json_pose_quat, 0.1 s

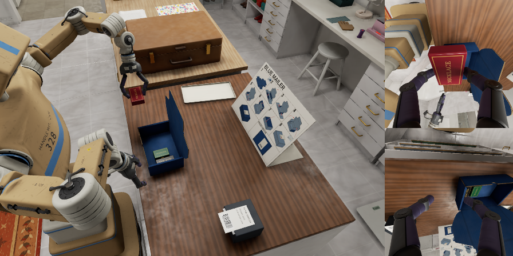R 372 -186 1016, 34 20 -92, -4 98 20, 61, tips 0 -39 146, 0 39 146. L 423 191 1086, 0 -41 -91, 100 0 0, 53, tips 0 35 146, 0 -34 146. Base. Camera 396 -744 1865, 20 64 -75, 96 -29 1
{"right": {"position": [0.372, -0.186, 1.016], "rotation": [0.172, -0.001, 0.980, 0.100], "gripper": 0.061, "thumb": [0.000, -0.039, 0.146], "index": [0.000, 0.039, 0.146]}, "left": {"position": [0.423, 0.191, 1.086], "rotation": [0.148, 0.691, 0.692, -0.148], "gripper": 0.053, "thumb": [0.000, 0.035, 0.146], "index": [0.000, -0.034, 0.146]}, "base": [0.000, 0.000, 0.000]}

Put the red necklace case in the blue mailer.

{"left": {"gripper": 0.038, "thumb": [0.000, 0.024, 0.144], "index": [0.000, -0.017, 0.143]}, "base": [0.004, -0.007, 0.029]}
